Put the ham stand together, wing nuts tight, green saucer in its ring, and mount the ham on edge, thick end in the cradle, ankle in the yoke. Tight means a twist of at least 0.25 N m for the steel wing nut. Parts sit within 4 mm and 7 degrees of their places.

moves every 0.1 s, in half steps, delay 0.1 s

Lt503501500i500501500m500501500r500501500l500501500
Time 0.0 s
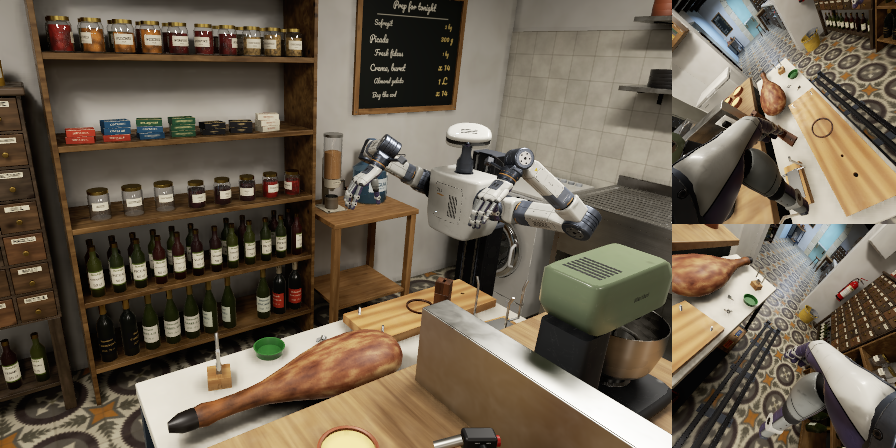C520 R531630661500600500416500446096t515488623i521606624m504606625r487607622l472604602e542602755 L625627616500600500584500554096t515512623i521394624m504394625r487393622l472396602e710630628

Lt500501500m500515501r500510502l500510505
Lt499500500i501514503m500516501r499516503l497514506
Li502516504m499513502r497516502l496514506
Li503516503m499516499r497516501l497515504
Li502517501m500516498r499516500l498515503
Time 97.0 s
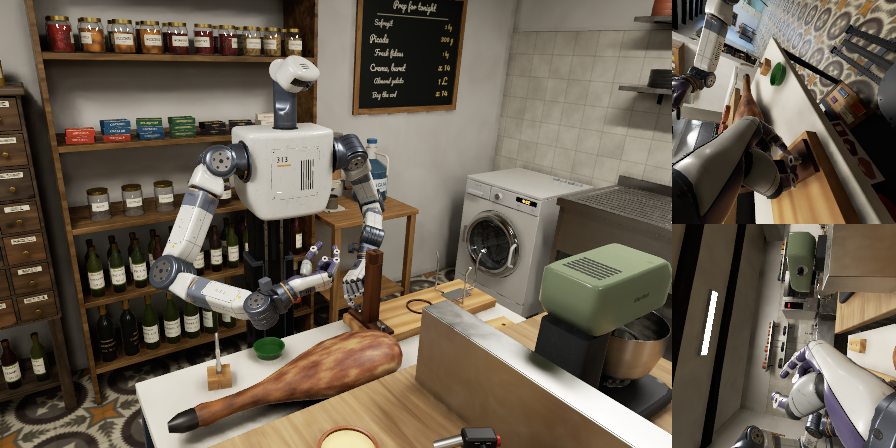C520 R499618528526440575596511475012t515527624i515566625m506544574r490540566l479539559e395648545 L526692592527590467578500563021t515478624i515429625m506455563r490457556l478458551e540641702

hold
hold
Ri500501501
Rt500496501i500506502m500500504r500500501
Rt500484503i501516502m499501520r500499514l501499504
Rt500471501i501529500m498522542r498511539l501501526
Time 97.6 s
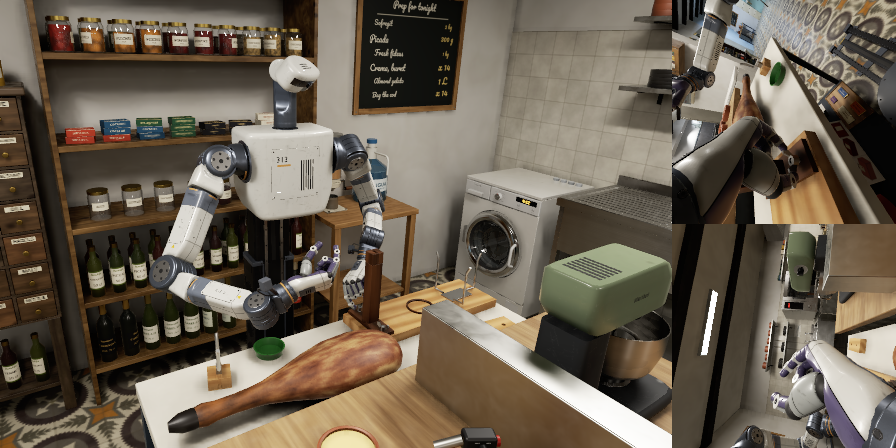C520 R499618528526440575596511475017t515525625i515571627m506543577r490540567l479539560e395648545 L526692592527590467578501563021t515478624i515429625m506455563r490457556l478458551e540641702

Rt501468498i504530497m498555544r497546552l497524546
Rt501476496i503519497m499552528r496561538l491559538
Ri504510497m500534507r500548514l492559516
Ri503504499m500517500r501525500l497535498
Rr501512498l501513495
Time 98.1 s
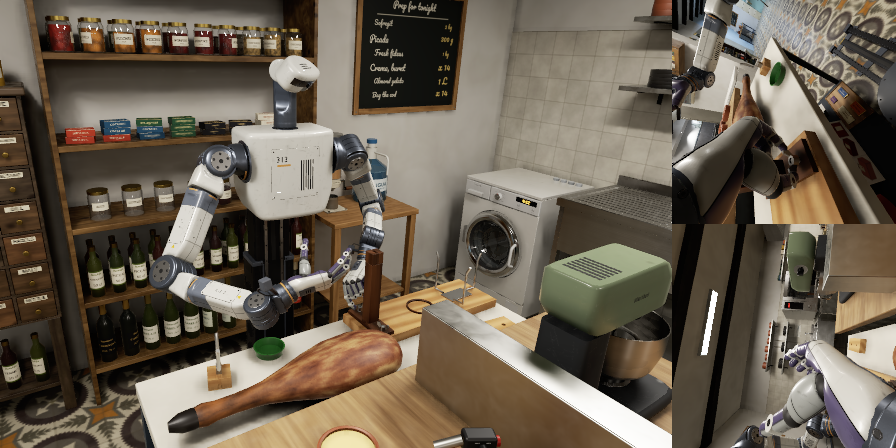C520 R499618528526440575596511475096t515489623i520604624m504599625r487598623l471595607e395648545 L526692592527590467578500563021t515478624i515429625m506455563r490457556l478458551e540641702

Rl501507496
R499498498500502504500t500514502i500487502m500490500r500492500l500493503 Lt500486497i501513497
R494490492499508516500t500518502i500483502m500488500r500488500l500490505 Lt500497500i500503500
R489484485500512529500t499516501i500486501m500489500r500488500l500489504 L501502497502496504500t500502500i500499500
R486480484500514533500t500511500i500490500m500488500r500489500l500488501 L502504495502486514500t500503500i500497500
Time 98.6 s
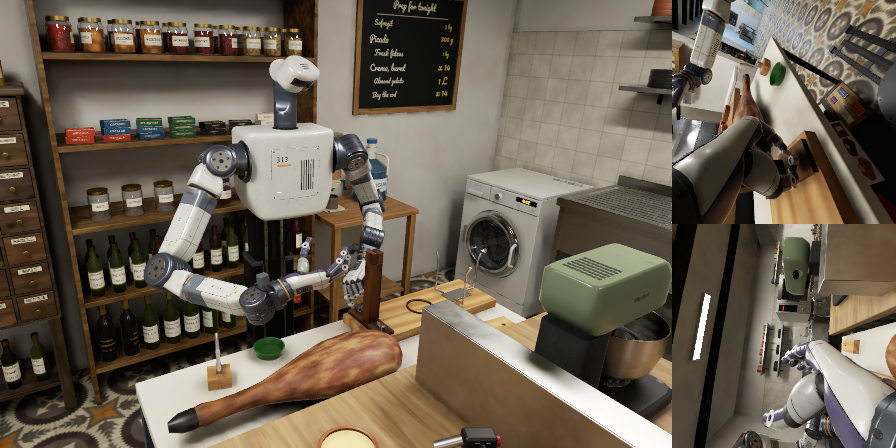C520 R499616527534442574594519472076t515502625i521591626m504596625r488596622l472592608e392647544 L526692592526591467577501563023t515479624i515428625m506455563r490457556l478458551e540641702

R486480484498516534500t500512500i500490500m500488500r500488500l500487501 L504504494504478522500t500506500i500493500m500500501r500500501l500500501
R488480484498516534500t500513500i500490500m500488500r500488500l500488500 L505504496505476524500t500519499i500481500m500501505r500502504l500500503
R488480484498516534500t500511500i500489500m500488500r500488500l500495500 L508504498506474526500i500484500m500502507r500501503l500501503
R487480486497516532500t500507500i500494500m500489500r500489500l500496500 L513504500506474526500t500510500m500502508r500502506l501502505e479504503
R487482486498516534500t500502500i500494500m500495500r500495500 L517504503504474527500m500500506l500501503e480502505
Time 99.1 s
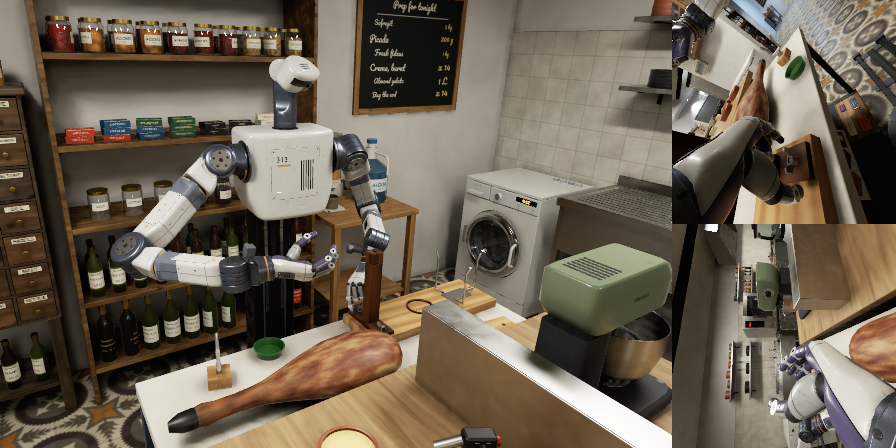C520 R496612523560458568578546458042t515520625i521575626m504577626r488577622l472576609e375630537 L527694591512596475561512578049t515498624i515410625m506456569r490459559l478459554e536643701

R485486487498516534500r500496500 L519504507503474525500r500500504l500500503
R484488485498514534500t500507498i500493498m500498499 L521504508505474524500t500499500r500500502l499500503
R485492487498514534500t500501500i500499500m500498500 L518504509506474526500m500500501r500500502
R483496488498516534500i500501500m500498500 L509504514507474528500r500500502l500500502
R478498491498516534500 L499502516506474526500l501500501
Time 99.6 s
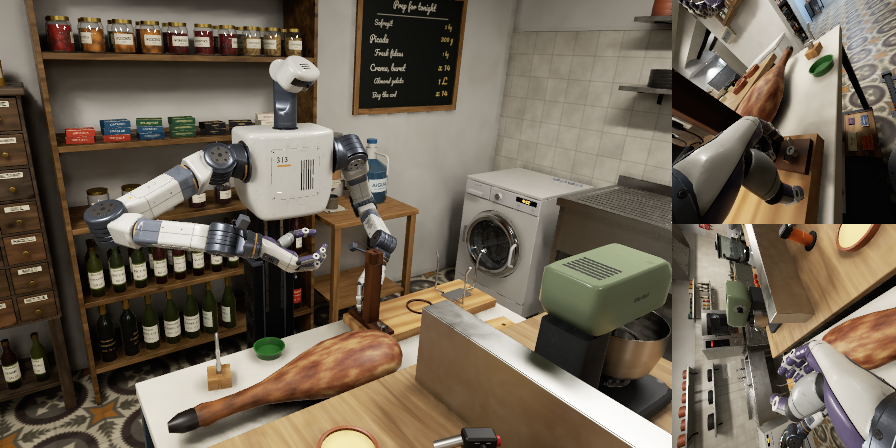C520 R493609519579482558553566448032t515524624i521570625m504572625r488572622l472574609e363607531 L530695594494598480536521591050t515497624i515409625m506456574r490460565l478460559e532642704

R474498492498516534500 L496502515504476522500
R474502492500516533500 L497502512503484516500l500501500
R475506490501516535500 L495500509502492510500
R475510490499516536500 L487500506
R474514492498516534500 L478500506
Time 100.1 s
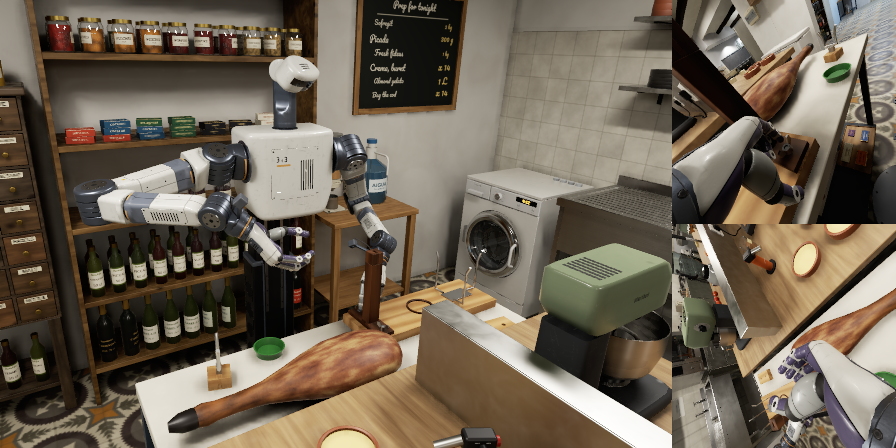C520 R486611516589510545521578441034t515522625i521571625m504571625r488572622l472574609e358593531 L529695597481596481518522596050t515497624i515409625m506456574r490459566l478461559e526641707

R471516494498516534500 L476500511
R469516495498514534500 L480500518
R471518496498514534500 L487500524
R471522496498516534500 L492500526e492478519
R470524497498516534500 L501500526i501503501
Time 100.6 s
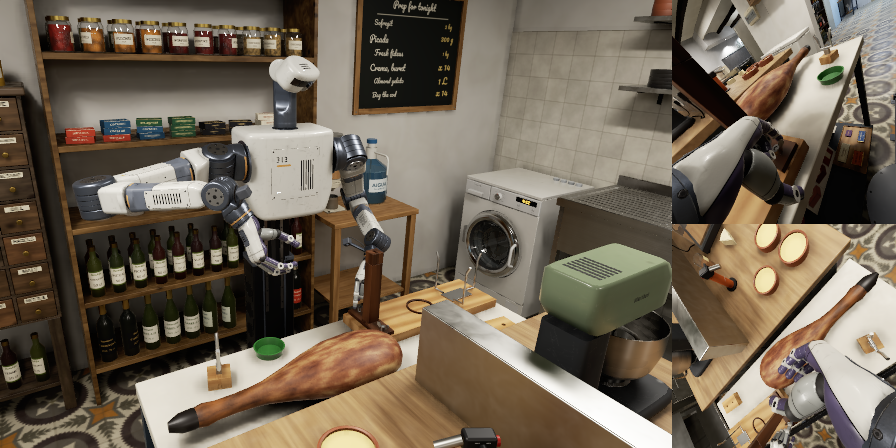C520 R477618513586542530484578439034t515522625i521571625m504571625r488572622l472574609e359589530 L524695602482596481518522596051t515497624i514406625m506456574r490459566l478461559e522637711

R468526497500514533500 L509500524i502504501
R467530500500514533500 L518502520i501506501
R467532500498516534500e519496484 L523502516i501507501
R465534501498516534500e519496484 L528502509
R464538499498514534500e519500484 L529502500i499508501
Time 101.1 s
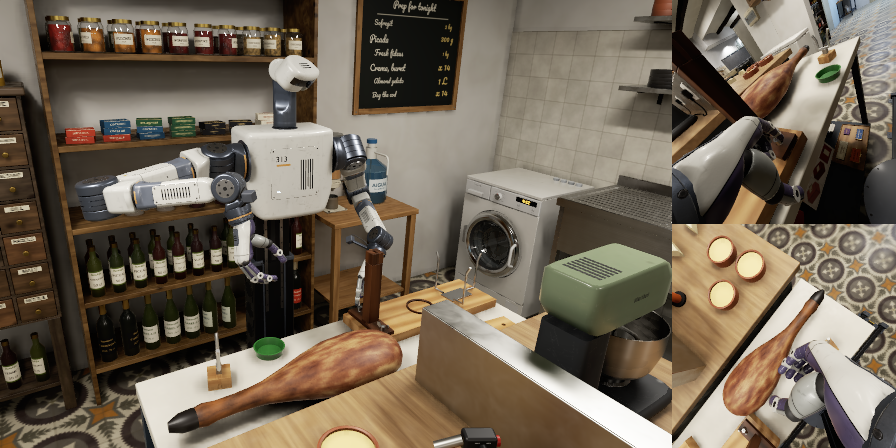C520 R468626512574564519455569443034t515522625i521571625m504571625r488572622l472574609e362588527 L527695606481596481518522596051t515497624i517407625m506456574r490459566l478461559e525632714

R461544501498514534500 L529502491
R461548501498516534500 L525500482
R456556501499516536500 L519500475i497500499
R453562503499516536500 L510500473i497497499
R451564503498516534500 L500500471i498494499
